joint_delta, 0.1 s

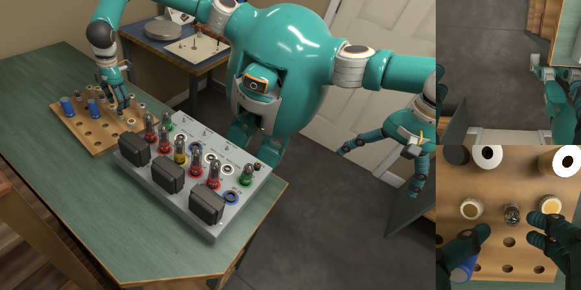R joints 98 86 -91 104 101 -75 -52, 455 -355 86, 1 0 -100, 0 100 0, 37, tips 0 -28 145, 12 27 147, -12 27 146. L joints 100 107 -64 114 -64 104 -56, 342 401 273, 0 0 -100, 0 -100 0, 126, tips 0 75 145, 12 -74 147, -12 -74 147. Torso joints 467. Base. Camera 824 298 650, -59 -35 -73, -61 79 11

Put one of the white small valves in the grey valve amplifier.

R495498499502496505503493t500504500i500495500m500496500 B500500500
